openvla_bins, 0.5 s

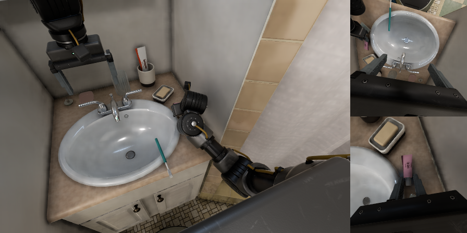R 26 -24 785, -18 11 98, 95 -24 21, 26. L -226 -89 473, 0 64 77, -93 29 -24, 110. Head -22 50. Camera 616, 0 -64 -77

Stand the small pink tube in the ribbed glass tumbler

134 133 131 128 128 128 60 128 128 128 128 128 128 255 128 128
